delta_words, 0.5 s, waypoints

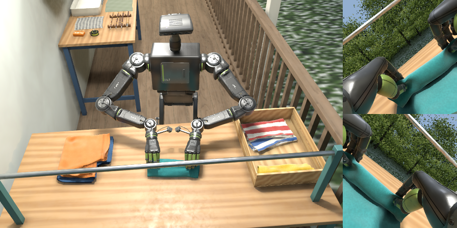R -110 1258 1024, 6 80 -59, 11 -59 -80, 2, tips 17 31 123, 17 49 125, 5 48 126, -13 48 122, -28 49 110. L 46 1257 1017, -13 81 -58, 20 59 78, 4, tips 17 -31 124, 18 -51 126, 3 -49 126, -13 -47 121, -28 -49 109. Base. Camera 2119, -2 66 75, 100 3 0

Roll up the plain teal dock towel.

R right 2 down 16 away 34 tipnear 5 close 2t501520493i502486494m500493496r500500500l500501500 L right 2 down 16 away 34 tipnear 4 close 4t500479493i501516493m502508496r500500500l500500500 B500500500
